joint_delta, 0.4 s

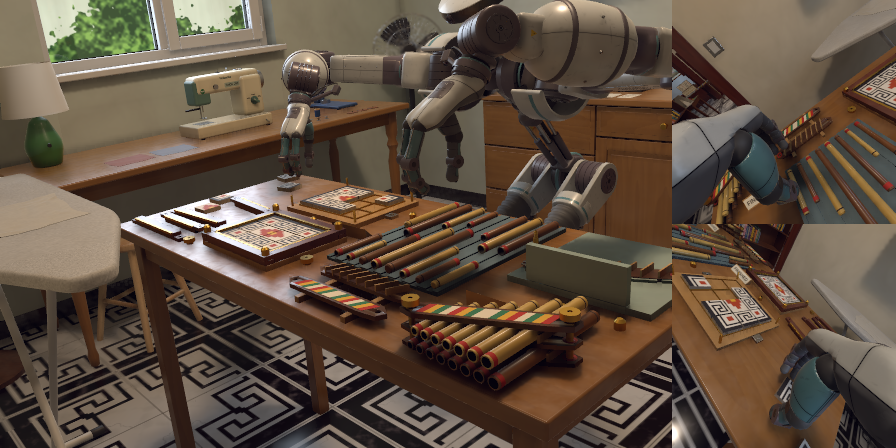R joints 139 70 -96 127 79 -60 31, 654 -226 863, -4 -2 -100, 86 51 -4, 57, tips 21 19 153, 30 96 155, 6 97 154. L joints 149 71 -97 93 83 -67 24, 816 506 977, 1 0 -100, -100 -1 -1, 58, tips 22 -19 153, 30 -97 155, 6 -97 155. Torso joints 237. Base. Camera 1543 1336 1265, -50 -81 -31, -82 56 -10

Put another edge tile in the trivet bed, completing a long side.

R495604499547362423723501t500500500i500500500m500500500 L499500500499500500500499t500500500i500500500m500500500 B500500500
